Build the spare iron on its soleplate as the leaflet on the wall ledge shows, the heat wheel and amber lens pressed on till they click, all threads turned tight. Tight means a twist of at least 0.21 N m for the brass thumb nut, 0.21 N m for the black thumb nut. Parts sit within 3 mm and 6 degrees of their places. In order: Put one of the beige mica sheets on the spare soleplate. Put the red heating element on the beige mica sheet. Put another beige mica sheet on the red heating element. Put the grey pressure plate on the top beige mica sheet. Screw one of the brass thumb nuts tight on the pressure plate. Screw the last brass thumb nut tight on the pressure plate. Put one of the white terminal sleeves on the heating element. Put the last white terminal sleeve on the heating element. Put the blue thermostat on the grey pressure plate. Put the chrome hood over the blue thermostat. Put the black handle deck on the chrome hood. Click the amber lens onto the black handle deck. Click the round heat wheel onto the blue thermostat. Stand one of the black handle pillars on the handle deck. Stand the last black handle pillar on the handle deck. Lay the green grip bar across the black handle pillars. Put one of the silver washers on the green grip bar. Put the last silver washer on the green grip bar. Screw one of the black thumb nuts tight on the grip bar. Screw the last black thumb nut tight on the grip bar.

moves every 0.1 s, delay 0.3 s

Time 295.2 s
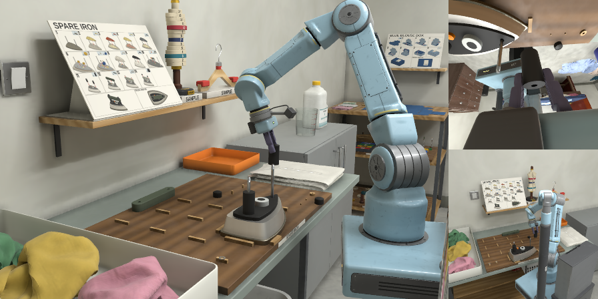C512 R535574584532594488534500594029e586483575

hold
R500500500500500500500
hold
hold
R500500501
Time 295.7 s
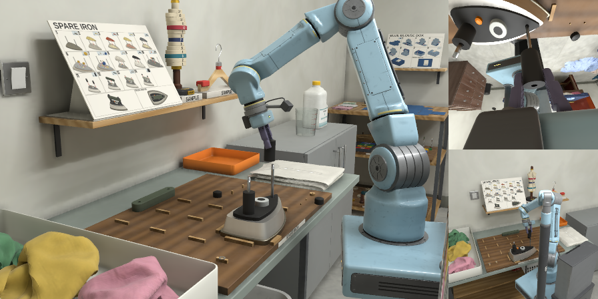C512 R531569570532594488534500594029e585481568

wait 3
R501500500
R504501500
R505502499
R505502499
R504502499
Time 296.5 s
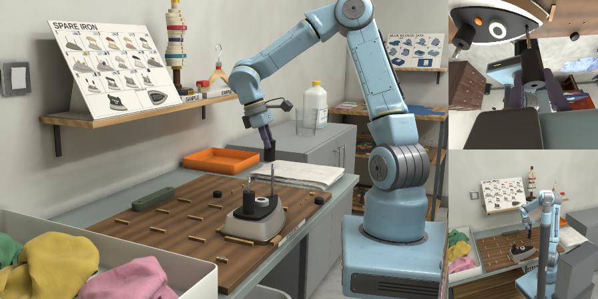C512 R531569570532594488534500594029e585481568

R503503500
R501505500
R500506500
R500506500
R500505500
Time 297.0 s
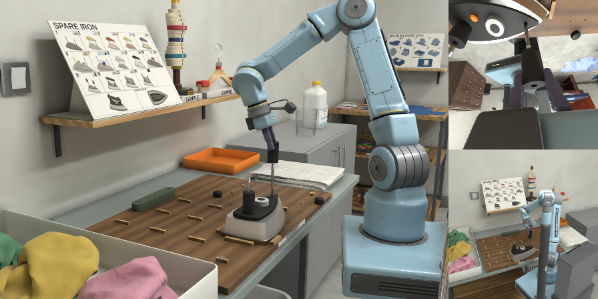C512 R533570570532594488534500594029e586480567

R500505500
R500505500
R500506500
R500506500
R500505500
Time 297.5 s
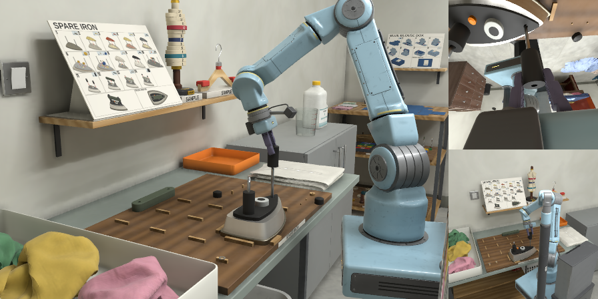C512 R533573570532594488534500594029e585481569

R500504500
hold
R500500500
hold
hold
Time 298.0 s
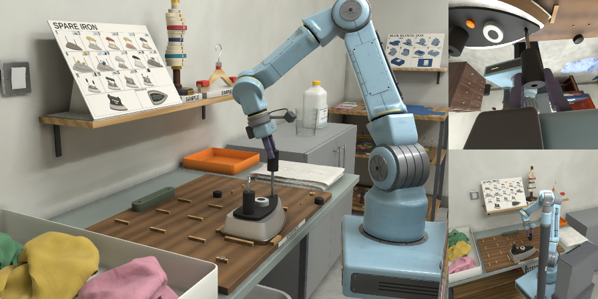C512 R533577570532594488534500594029e583482571

R500506500
R500515500
R500521500
R500523500e490510515
R500523500e490511516
R500523500e489511514
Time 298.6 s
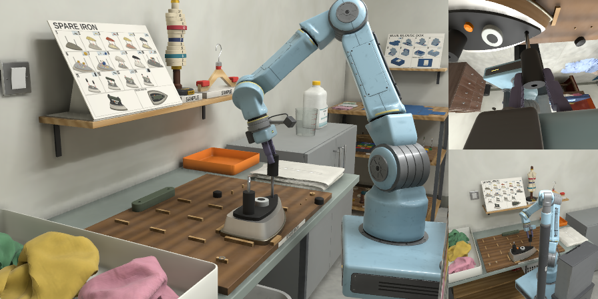C512 R533581570532594488534501594029e582483572

R501522500e489511511
R501520500e490510509
R501515500e492508507
R500507501501500500511e496504503
R500502501
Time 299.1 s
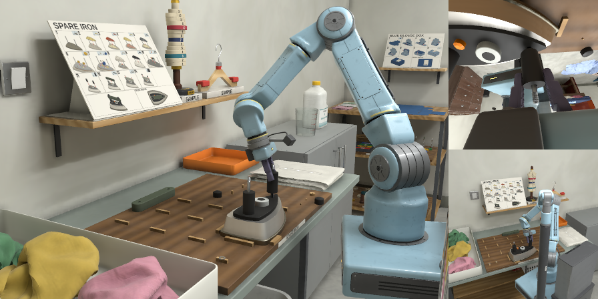C512 R533593570532594488534501594029e576489580

R500500500500500500500
hold
hold
hold
R500484500
R495471501500499500500
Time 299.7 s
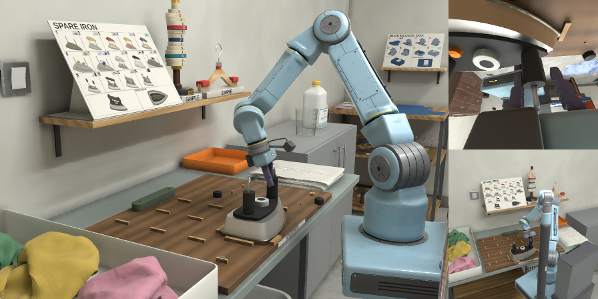C512 R533597570532594488534500594040e574491582

R472479513501494499500
R447497526502487498506
R438512530503480498500e451535517
R444517528504476498500e451536511
R445521528505474498500e452536504
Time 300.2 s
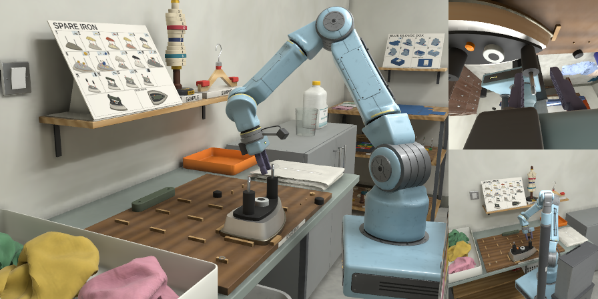C512 R529588572533594490530499595040e575489579

R445523528506473499500e455535499
R445523528506472500500e458535495
R446522528506471500500e462534493
R444522528507469501500e464535492
R444522528507468502500e469534492
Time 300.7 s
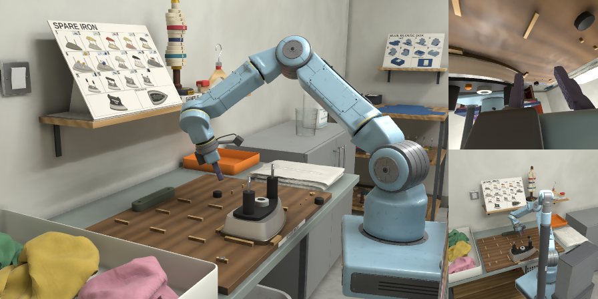C512 R495598590535592515482490598046e549508584

R443520528507466502500e473534493
R444517527507467503500
R451512523506472503500
R462508517504478503500
R478505510503487502500
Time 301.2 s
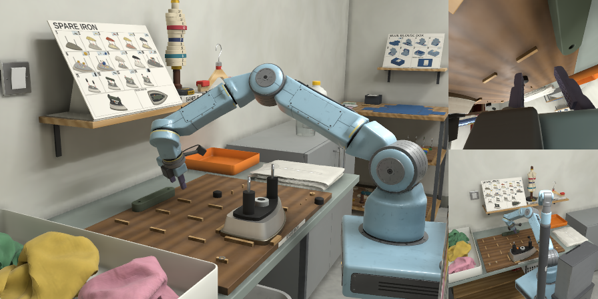C512 R468607604520589540436481574046e531527580

hold
hold
R500500500500499501500
hold
hold
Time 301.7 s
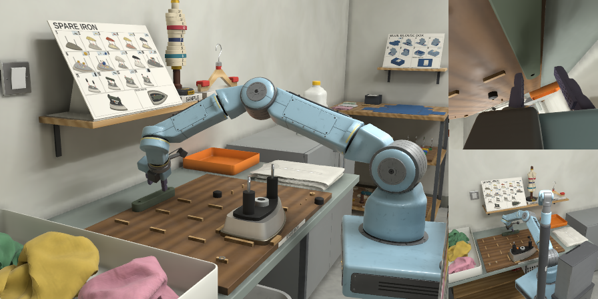C512 R451611612503587550416475548046e525536579

hold
R500506500497500496500
R499512500494500491500
R499519500493500487500
R500520500492500485500
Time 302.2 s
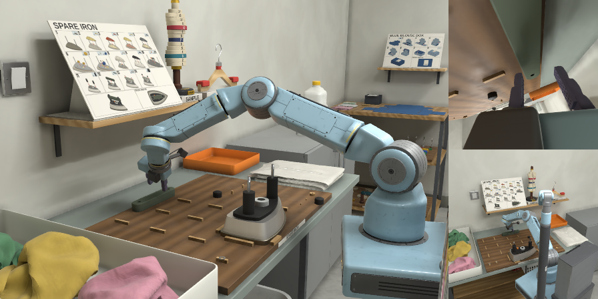C512 R452611612502587549416475548046e526536579

R499519501494500488500
R498509500497500495460
R499501500499500499460
R499501501500500500460
R499500501500500500490
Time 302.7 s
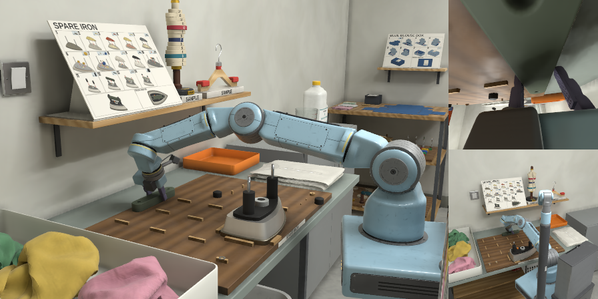C512 R451619612521590539413499550046e517553575

R500500500500500500490
R500500500500500500490
hold
hold
hold
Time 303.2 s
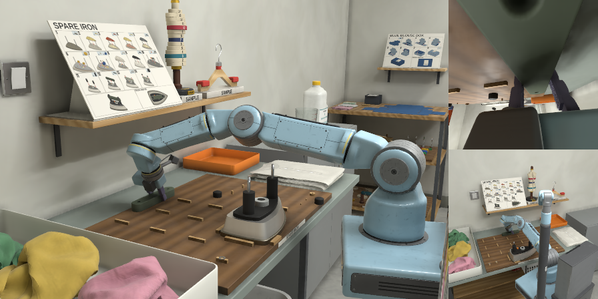C512 R451620612522590538413500550035e517555574

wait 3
R502495499503500505500
R504490498506500510500
R509485495506500511500e520459515
R521482486502500505500e522458513
R534479478499500499500e524456509
R540476474498501498500
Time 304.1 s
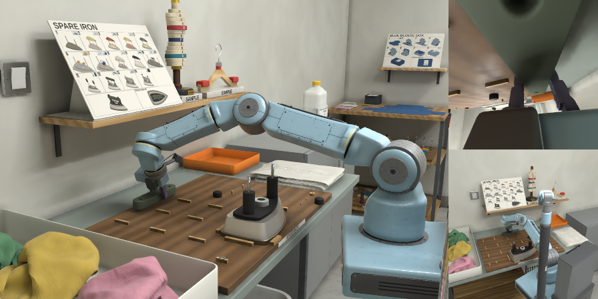C512 R452617611513589543414489549035e520547576

R543474472498501497500
R544473473498500497500
R544472473498500497500
R544472472498501497500e530462495
R543472471498501497500
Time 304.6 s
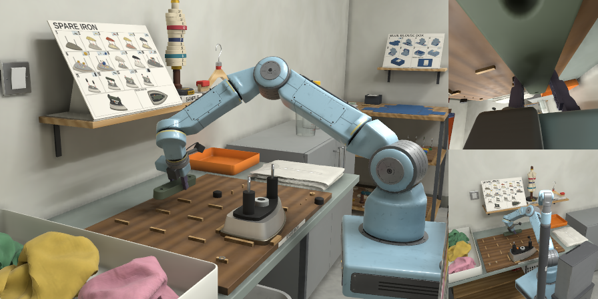C512 R471605599514589542414490550035e534522580

R543473473
R543473473498500498500
R543472472
R543472472499500498500e535469481
R543474472499501498500e535472480
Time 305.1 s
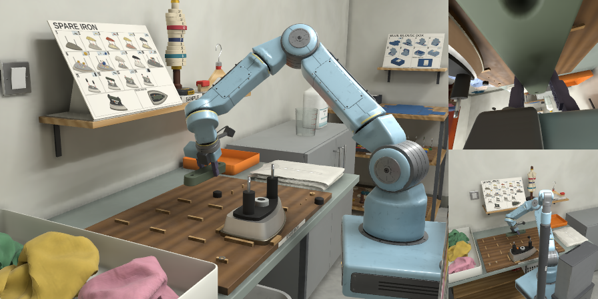C512 R495590583517590540414494550035e551501576

R542476473499501498500
R536484476498500497500
R529494481498500496500
R517500489
hold
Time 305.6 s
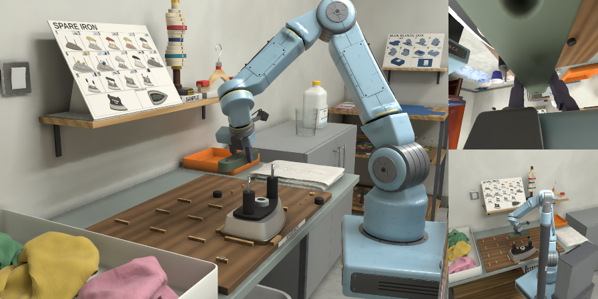C512 R518577568519590539413497550035e570483564

R500499499499500500500
hold
hold
hold
hold
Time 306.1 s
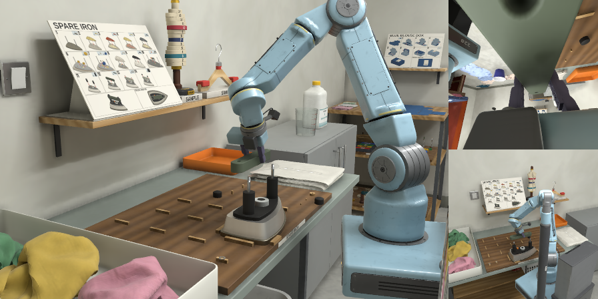C512 R525577564522590537413501550035e575480559

hold
R508502496
R515503492501501501500
R516503491
R511502493
R506501497
hold
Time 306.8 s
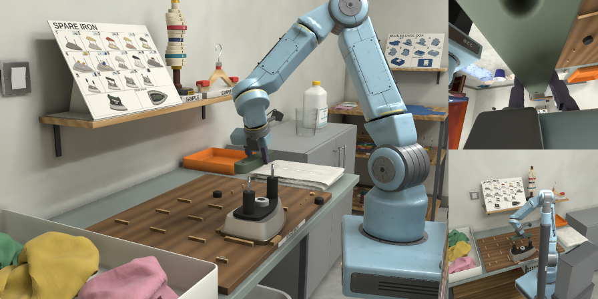C512 R527577563522590537414501550035e577479557

hold
hold
R500501500
R499503500
R499505499
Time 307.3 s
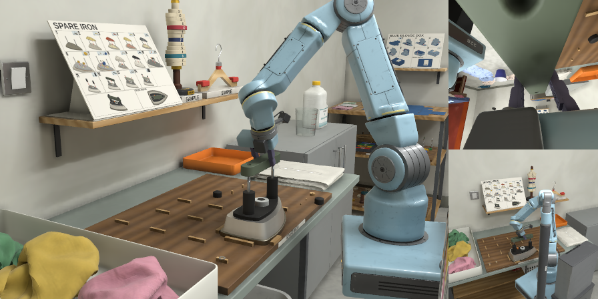C512 R531578560522590537414500551035e579478556

R500505499
R500505500
R500505500e496504507
R500505500
R501505500
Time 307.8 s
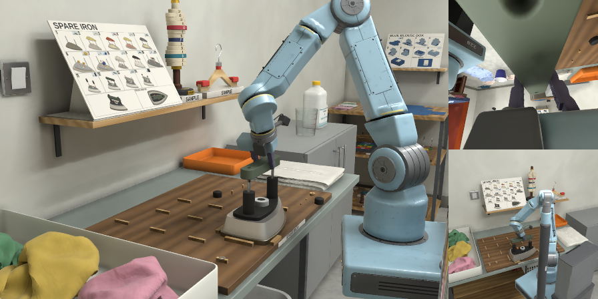C512 R531581560522590537414500551035e577479557

R500505500
R500506500
R500506500
R500505500
R500505500
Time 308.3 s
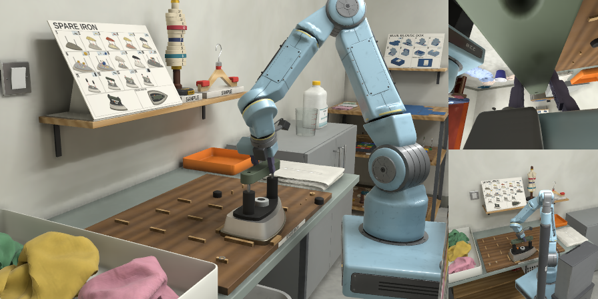C512 R531584560522590537414500551035e575480560

R500505500
R500505500
R500505500
R500505499
R500505499
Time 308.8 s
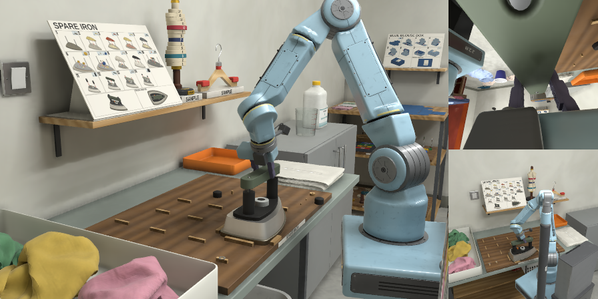C512 R531587560522590537414500551035e572482561

R500505500
R500503500
R500501500
hold
hold
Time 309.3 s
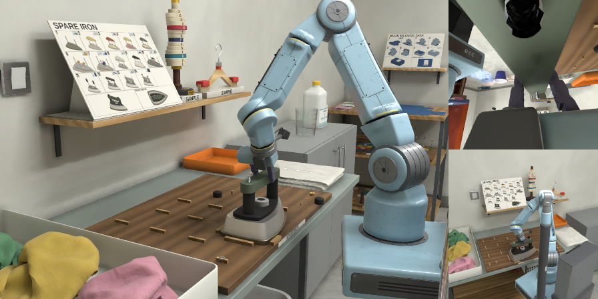C512 R531590560522590537414500551035e570483563

hold
R500501500500500500511
hold
hold
hold
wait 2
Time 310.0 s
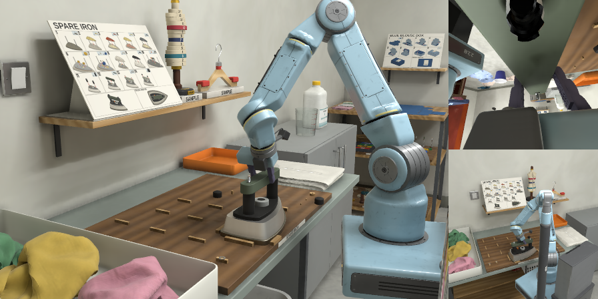C512 R531590560521590538414499551043e569483563

R501482500
R499466496500502500500
R487466477499510501500
R471476459498519501477e482505495
R463490452497522501500e463516503
R462502451498523501500e453523503
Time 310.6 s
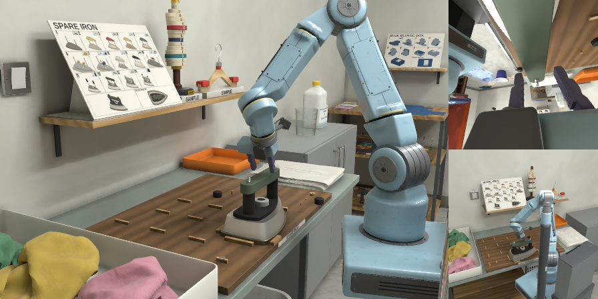C512 R531583559522590537414499552046e575480558

R464513451498525502500e451526499
R467520450498528503500e453527496
R474525451498531503500
R479530453498534504500
R483534456499534505500
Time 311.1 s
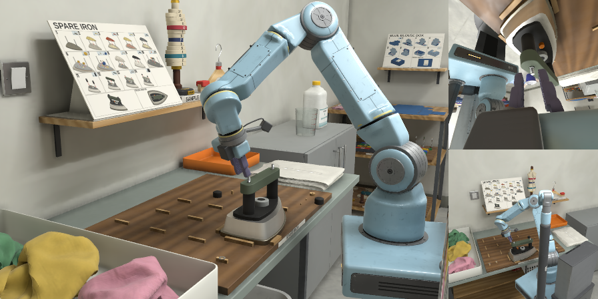C512 R511580532531593521446499584023e557488557

R485539459500534505500
R486546465500531504500e470527492
R488549473500527504500
R490546481500522503500
R493535488500515502500
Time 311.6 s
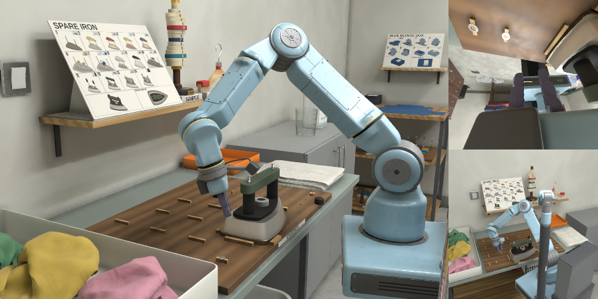C512 R500598508530595499506499600023e537501552

R496520494500508502500
hold
R500500500
hold
hold
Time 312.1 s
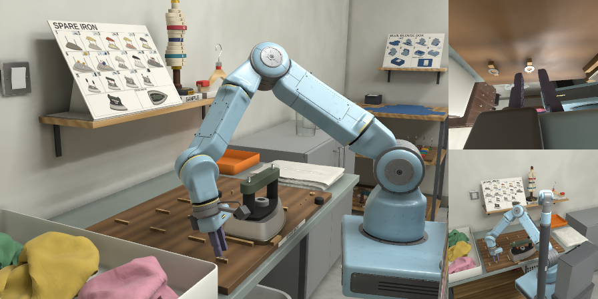C512 R496617500524597491535500594023e526513548

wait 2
R501503501
R502507502500499499500
R501509501
R500508500500500500500
R500506500
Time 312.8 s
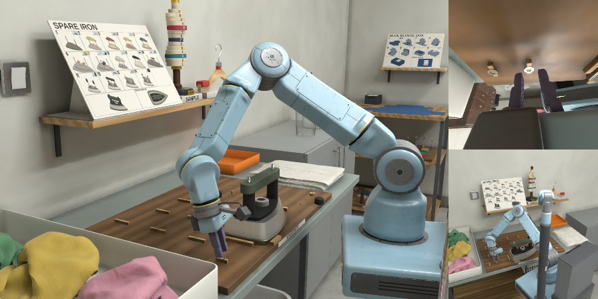C512 R496617501524597491534500594023e526513548

R500503501500500500489
R500501501
hold
hold
hold
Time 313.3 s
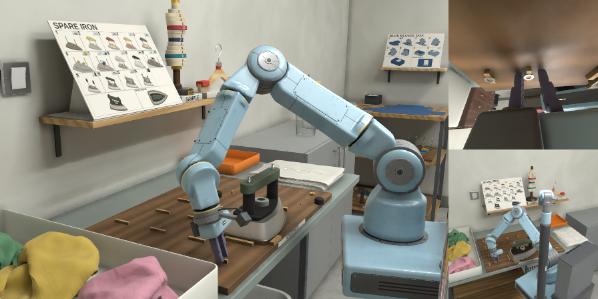C512 R496621501525596491534500594019e524515548

R500500501500500500495
hold
R500500500
hold
hold
